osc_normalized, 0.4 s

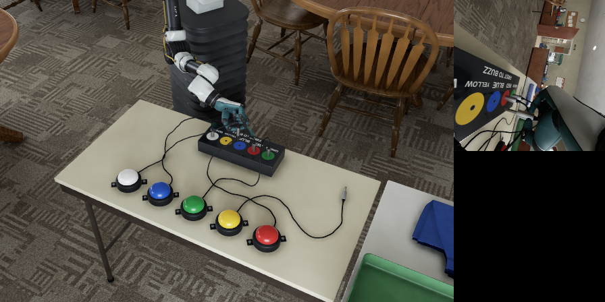R 648 -243 140, 83 -20 -52, 24 97 3, 3, tips 17 34 106, 18 58 108, 6 45 63, -10 43 56, -22 42 51. Base. Camera 1786 -992 1315, -62 38 -68, 52 85 0

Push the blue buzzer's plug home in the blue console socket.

[0.001, 0.031, -0.100, -0.009, -0.016, -0.005, 1.00, -0.004, -0.022, 0.010, -0.002, 0.021, 0.016, 0.000, 0.000, 0.000, 0.000, 0.000, 0.000, 0.000, 0.000, 0.000, 0.000, 0.000, 0.000]
